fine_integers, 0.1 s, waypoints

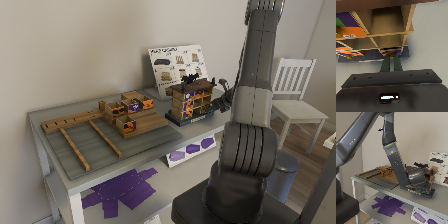R 490 -387 47, 70 0 -71, 0 -100 0, 10. Base. Camera -162 448 547, 68 -58 -45, -62 -78 7
49031,-38700,4719,-29031,85,-11949,1018,0,0,0

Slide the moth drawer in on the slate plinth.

49834,-38740,4722,-29019,209,-12118,17,-36,-23,8
